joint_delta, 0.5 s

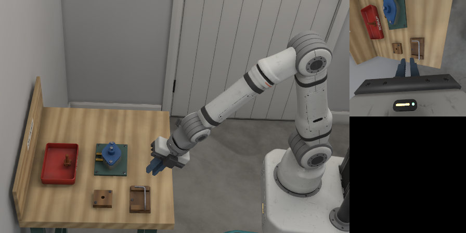R joints -18 11 125 -20 14 -62, 547 139 147, 50 7 -87, -86 -11 -50, 12. Torso joints 479. Camera 493 1197 1427, 1 -71 -70, -99 -10 9

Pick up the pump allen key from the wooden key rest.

R500501500499499502500 T446
